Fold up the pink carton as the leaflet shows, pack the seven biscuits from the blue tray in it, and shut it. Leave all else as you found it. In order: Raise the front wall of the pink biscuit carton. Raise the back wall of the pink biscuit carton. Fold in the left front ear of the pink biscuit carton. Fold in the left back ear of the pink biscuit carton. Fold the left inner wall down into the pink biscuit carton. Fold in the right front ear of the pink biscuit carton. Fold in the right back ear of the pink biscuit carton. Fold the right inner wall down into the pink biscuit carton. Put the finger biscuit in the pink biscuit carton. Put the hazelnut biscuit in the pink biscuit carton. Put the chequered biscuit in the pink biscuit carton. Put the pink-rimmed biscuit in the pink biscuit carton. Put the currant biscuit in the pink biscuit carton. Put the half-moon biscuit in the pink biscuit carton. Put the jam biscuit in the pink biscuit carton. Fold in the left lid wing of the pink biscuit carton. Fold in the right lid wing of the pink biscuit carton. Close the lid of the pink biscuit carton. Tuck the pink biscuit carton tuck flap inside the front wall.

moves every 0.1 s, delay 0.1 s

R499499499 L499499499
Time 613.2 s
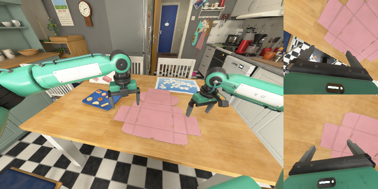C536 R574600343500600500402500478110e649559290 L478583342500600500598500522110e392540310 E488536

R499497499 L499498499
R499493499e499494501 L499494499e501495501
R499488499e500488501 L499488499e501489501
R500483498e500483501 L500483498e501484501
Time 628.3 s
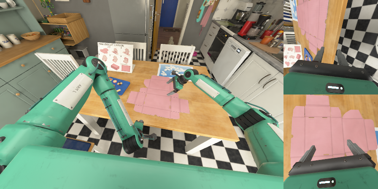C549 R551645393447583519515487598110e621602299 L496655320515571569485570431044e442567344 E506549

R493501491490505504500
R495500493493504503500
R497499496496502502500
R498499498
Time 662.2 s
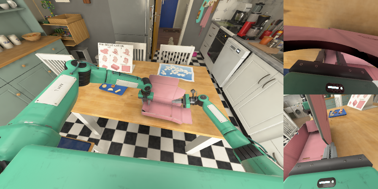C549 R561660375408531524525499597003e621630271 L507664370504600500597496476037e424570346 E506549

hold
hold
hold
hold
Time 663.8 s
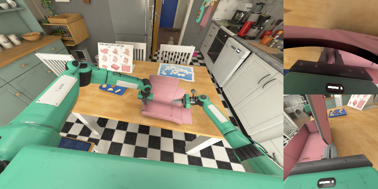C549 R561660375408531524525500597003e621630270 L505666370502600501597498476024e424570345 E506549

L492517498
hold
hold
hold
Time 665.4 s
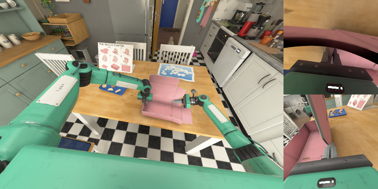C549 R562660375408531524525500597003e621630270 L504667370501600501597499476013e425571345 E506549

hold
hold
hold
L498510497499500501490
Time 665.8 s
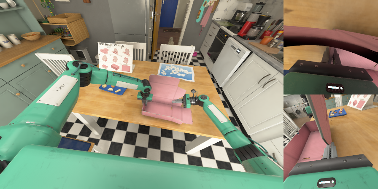C549 R562660374408531524525500597003e622630269 L504668370501600501597500477012e425571344 E506549

hold
L499509496499501501496
hold
hold
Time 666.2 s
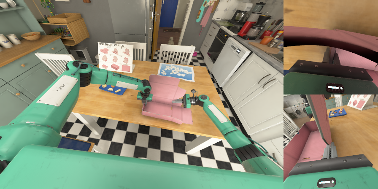C549 R562660374408531524525500597003e622630269 L504668370500600501597500477008e425571344 E506549

hold
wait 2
L500505496499500500505
L500501497500500500504
L499496503507500499500e500491501
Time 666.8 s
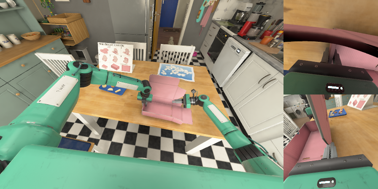C549 R561659374408531524525500597003e621630269 L504669369500600500597500477014e425571344 E506549

Re500498503 L500496505514501497497e497489501
L501496506517501496500e496493500
L501496506517500495500e497495500
L502496507517500495500
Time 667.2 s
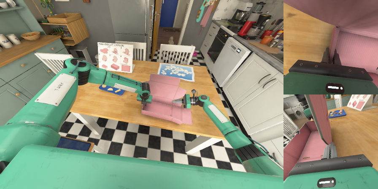C549 R562660374408530525526500597003e622630268 L504668371504598521597501476012e423567344 E506549

L503496507517500495500
L503496507517500496500
L503496507517500496500
L502497505511499497500e502504500
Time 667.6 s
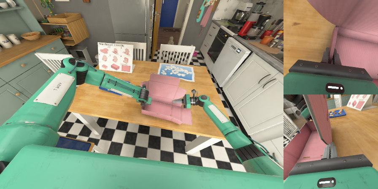C549 R562660374408531525526500597003e622630269 L505667374510590542597500476013e421568344 E506549

Le503502500
hold
L501500500500500500497
hold
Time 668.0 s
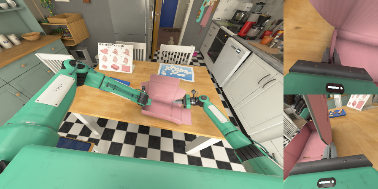C549 R562661374408531525526500597003e622630269 L505667375512586550597500476012e420569343 E506549

L501501500500499501497
L501505500
L501510500
L501513499
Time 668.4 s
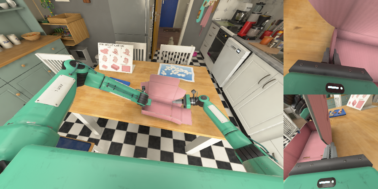C549 R562661374408531525526500596003e622630269 L505668375513586550597500476011e421571344 E506549

L501515499
L501512499
hold
L500508499501499501497
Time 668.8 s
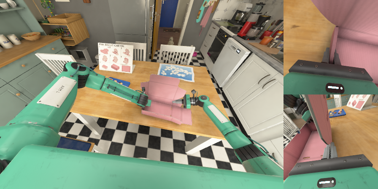C549 R562661375408531525526500596003e622630269 L505671376513586549597499476010e421572344 E506549

hold
L501507499
hold
hold
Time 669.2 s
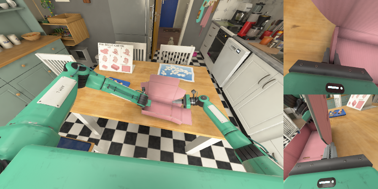C549 R562661375408531525526500597003e622630269 L505671376513586549597500476009e421572344 E506549

L501513499e507510500
L501517499e508512500
L501518499e509513500
L501517499501499500520
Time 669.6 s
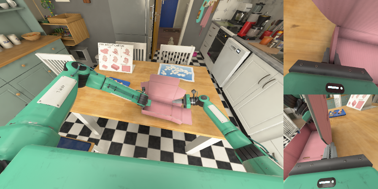C549 R562660375408531525526499596003e622630270 L505670376513586549597500476010e422571344 E506549

hold
hold
hold
L500514501504499502500
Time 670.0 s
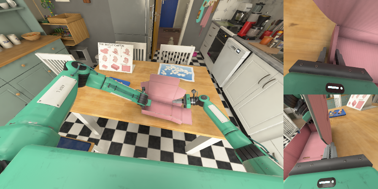C549 R562660375408531525526500596003e622630270 L505671376513587547597498475030e422571344 E506549

L498514502506499508500
L497513502508499512500
L498513502507498509500
hold
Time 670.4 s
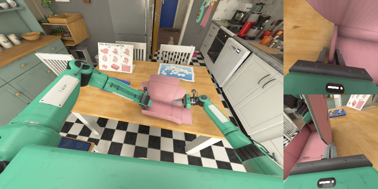C549 R562660375408531525526500596003e622630270 L505671376505587549596509474031e426570345 E506549

L498515502505497503500
hold
hold
L500506501503497496477
R497501499500499500521 L502499500502497490500
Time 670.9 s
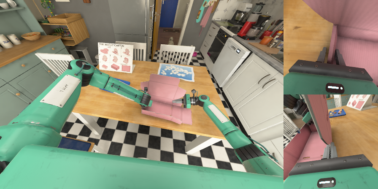C549 R562660375408531525526499596003e622630270 L505671376505587549596510474031e427570345 E506549

L499499502503497493500
hold
L499501500
R503498498 Le504502500
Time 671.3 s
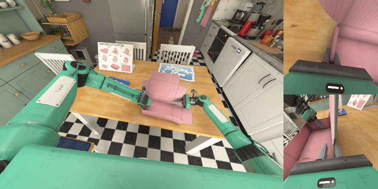C549 R561660374408531524525500597024e622630269 L506669375513586549597499475009e421571343 E506549

R519493494 L499502500502499500497
R536487490
R546484487
R547483486500499500476
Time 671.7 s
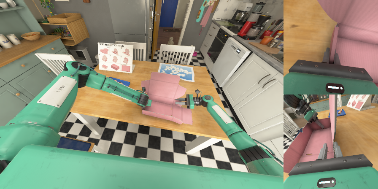C549 R572657371408531524526499597024e628626264 L506670375513586549597500476009e421571343 E506549

R534486483503496497500
R518489479506493494500
R502492476509491492500
R493495475510489491500
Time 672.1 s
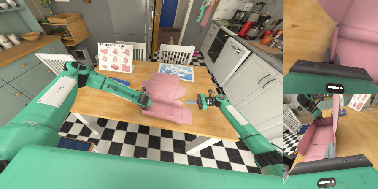C549 R585651363409535520518492598000e635621258 L506670375513586549597500475009e421571343 E506549

R489497475511488490500
R489497475511488490500
R489497474511488490500
R490496475511489490500
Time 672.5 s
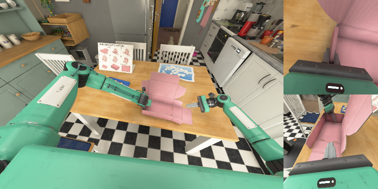C549 R581650352412547511498474597000e639618253 L506670375513586549597500476009e421571344 E506549

R490496475511489489500
R489496475510488489500
R490496476510488490500
R490497476511488490500e510488492
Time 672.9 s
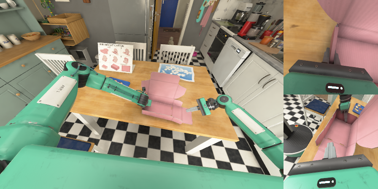C549 R576649341420560505476461589000e644613248 L506670375513586549597500476009e421571344 E506549

R490497476511489490500
R491495476511489490500
R490496476510488490500
R489497477510488490500
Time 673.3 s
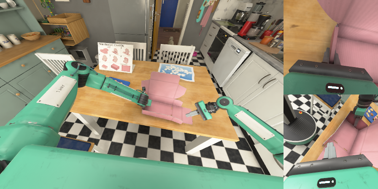C549 R572647331430571503455452575000e648606243 L506670375513586549597500476009e421571344 E506549

R485498480511489490500
R479499483511489490500
R472500485510488490500
R467502488511488490500
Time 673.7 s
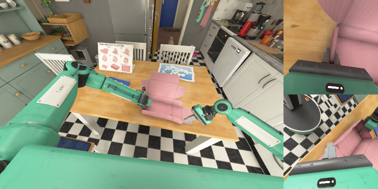C549 R564647322441581504435450557000e648606244 L506670375513586549597500476009e421571344 E506549

R468506491511489490500
R471511493510489490500
R479519499510489490500
R487525504509491492500
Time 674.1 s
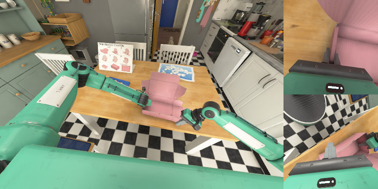C549 R551651319453588509419454536000e642614250 L506670375513586549597500476009e422571344 E506549

R493519504506494495500
R497510502503497497500
hold
hold
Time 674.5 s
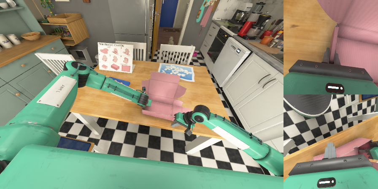C549 R549658321459590513413457526000e640617252 L506670375513586549597500476009e421571344 E506549

hold
hold
R497502512500499500500
R495504524
R495504527500499500500
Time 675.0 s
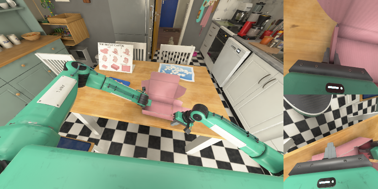C549 R548659326459590512413457525000e637619256 L506670375513586549597500476009e421571344 E506549

R497504523
R498502518500499500500
R501502511
R512505497
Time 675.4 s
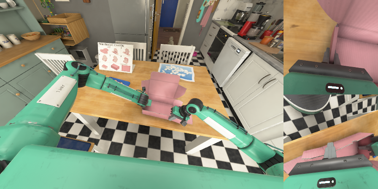C549 R548661334459590511413457524000e634621261 L506670375513586549597500476009e422571344 E506549

R523508484
R531509481
R533508487
R529505504
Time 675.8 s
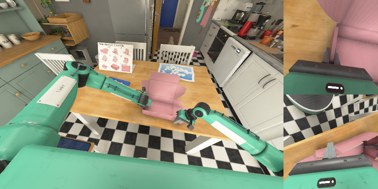C549 R560665328459590512413457524000e642615250 L505670375512586549597500476009e421571344 E506549

R522503521
R509501531
R496499535
R483499533
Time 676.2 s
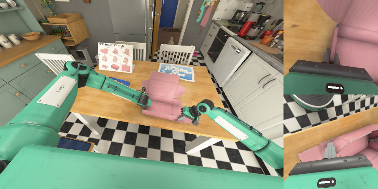C549 R565666341458590511413457524000e639616257 L505670375512586549597500477009e421571344 E506549

R473499526
R466499515
R463499504
R466499493
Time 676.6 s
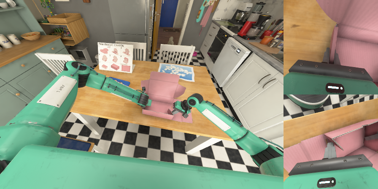C549 R552666348459590511413457524000e630623267 L505670375512586549597500477009e422571343 E506549

R473498490
R487496508501500501500
R503494530501500504500
R523495530502500509500
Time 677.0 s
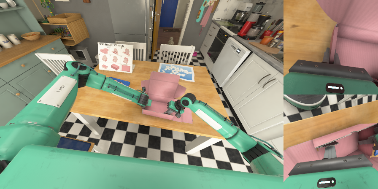C549 R546664352456589512414455524000e626625272 L506670375512586549597500476009e422571344 E506549

R537497517503500513500
R546499504504501514500
R549500497504501514500
R550501493504500513500
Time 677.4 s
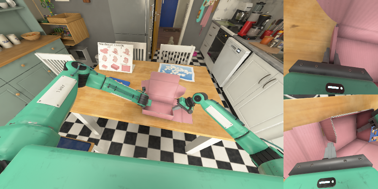C549 R562664357442579516424439522000e631623265 L506670375512586549597500476009e421571343 E506549

R548500493504500512500e516492475
R542500504503500511500e506496491
R534501520503500510500
R522501535502500508500 L498502500
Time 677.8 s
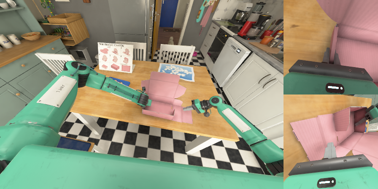C549 R584664359427565521438424518000e636621256 L505670375512586549597500476009e421571344 E506549

R510501543502500506500
R489500538501500503500
R472499525
R473498503502500499500
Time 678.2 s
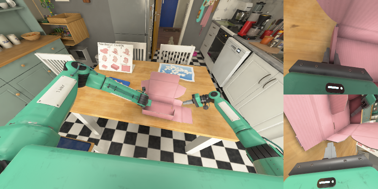C549 R582665375423560521442420516000e627624270 L505670375512586549597500476009e421571343 E506549

R482499485504500497500
R489498477508501493500
R489498476512501490500
R485498477514501489500
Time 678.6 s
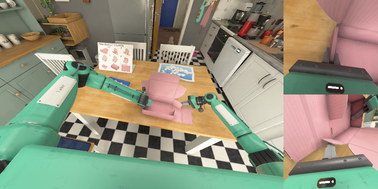C549 R576664367429564530435424508000e632625259 L506670375513586549597500475009e421571344 E506549

R478497480513501488500
R469497486510502488500
R463497493507503488500
R464499504506504486500
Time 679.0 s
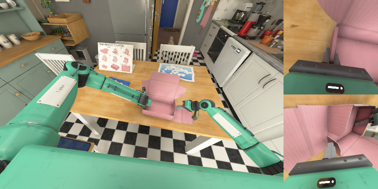C549 R563664361443570542422437499000e634625253 L506670375513586549597500475009e421571344 E506549

R468499515507505485500
R475499522508505485500
R483499524507505486500
R492498516504504491500
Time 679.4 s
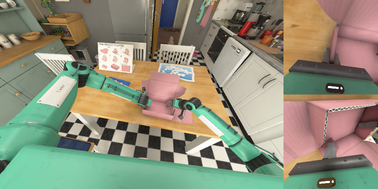C549 R552664370463576554410456500000e624631263 L506670375512586549597500476009e422571344 E506549

hold
R500499500
hold
hold
R495497489496499502500
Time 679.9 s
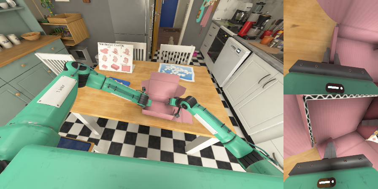C549 R552663371466576555409458501000e623631264 L506670375512586549597500476009e422571344 E506549

R488494474489499506500
R488487468486498509500
R492480472485498510500
R501472480486498512500
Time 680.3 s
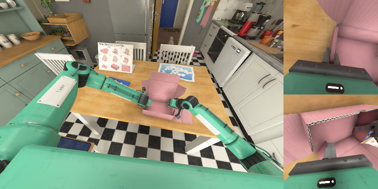C549 R548660361457580542414450506000e626629263 L506670375512586549597500476009e422571344 E506549

R511465487487498513500
R526471489489498512500
R540484488492498510500
R548493487494499509500
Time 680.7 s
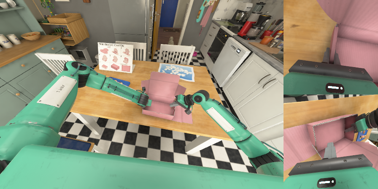C549 R556648354442577526423437514000e634622259 L506670375512586549597500476009e422571344 E506549

R550497487495500508500
R550501487496500507500
R548505487497499506500
R546512487498499505500
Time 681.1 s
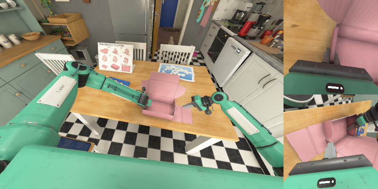C549 R578647349433571521431430518000e642615247 L505670375512586549597500476009e421571344 E506549

R544519487500500504500
R540521487
R534519489500500502500
R523513492
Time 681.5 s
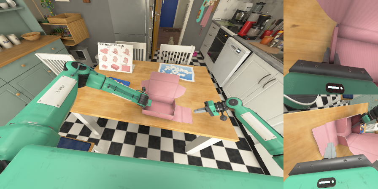C549 R597655344429567520435426518000e645613239 L505670375512586549597500476009e421571344 E506549

R511507496
R504503498
hold
hold
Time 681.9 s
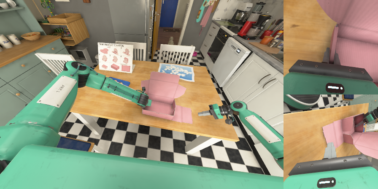C549 R603659342428567520436425518000e645613238 L505670375512586549597500476009e421571344 E506549

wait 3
R499498499
hold
hold
R500508502 L498501500500500497500
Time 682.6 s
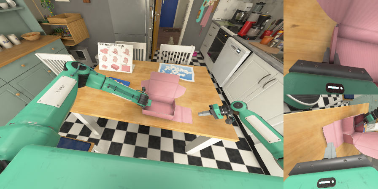C549 R603659342428567520436426518000e645613238 L505670375512586549597500476009e421571344 E506549

R500517506501499500500 L498501500499500493500
R497519507501498501500e492511513 L497501500499499492500
R494517507 L497501500499499492500
R486511507500499501500 Le492503498
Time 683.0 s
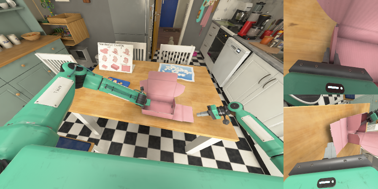C549 R602665345427566519436425517000e642617242 L505670375520586548597490477009e415573342 E506549

R478502506500500502500 L499501500501500498500
R477491505501500504500
R479483504502500506520
R481476504502501506500 L499502500501500501500
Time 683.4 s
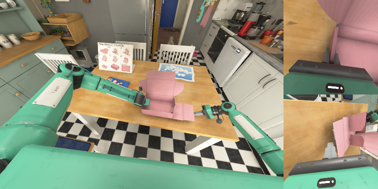C549 R594665348424562519440422516000e639621244 L505670375522585547596488477009e415573342 E506549

R482473504502500505540 L499502500502500503500
R480475505501500503530 L500502499502500503500
R478479505500500502500 L501502499502500503500
R478485505501500502500 L500502499502500504500
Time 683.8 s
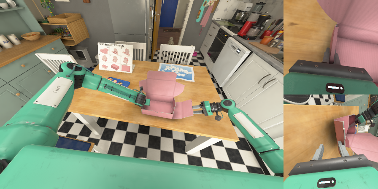C549 R586655350420557521445418514050e639621246 L505670375518586548597492477009e417572343 E506549

R480490505501500503508 L500502500502500504500
R480494504501500503500 L500502500502500504500
R480496505501500503500 L499502500502500504500
R480498505
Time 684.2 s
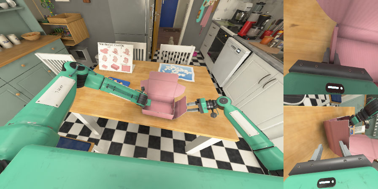C549 R577651352418553521448415513057e636624249 L505670375514586549597498476009e421571344 E506549

R479500504500500500500
R479501504499500498500
R479502505499500496500
R479503505499500492500
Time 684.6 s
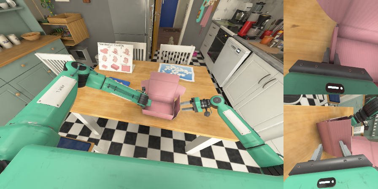C549 R569651355419554521448416514058e633626253 L505670375512586549597500476009e421571344 E506549

R480505504497500488500
R483504503496500484500
R485504503496500482497
R486504503495500482500
